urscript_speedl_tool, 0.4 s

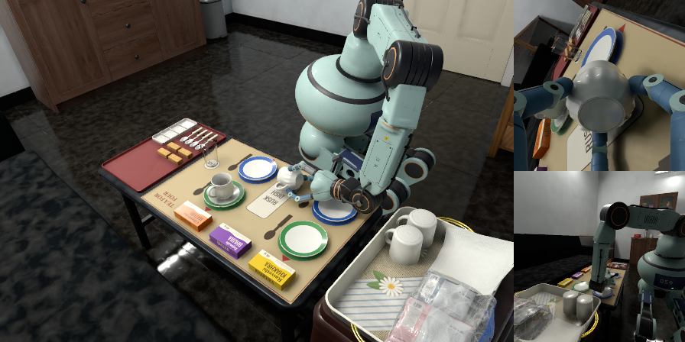R 58 762 922, -72 24 65, 22 97 -11, 61, tips 0 -37 146, 35 20 147, -34 20 147. Base. Camera 1240, -5 62 79, 100 8 0

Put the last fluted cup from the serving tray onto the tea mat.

speedl(in_tool([-0.001, 0.003, 0.001, 0.00, 0.00, 0.00]), a=5)
rq_move(134)
set_thumb([0.000, -0.050, 0.012])
set_index([0.065, 0.036, 0.021])
set_middle([-0.062, 0.033, 0.019])
set_base([0.000, 0.000, 0.000])
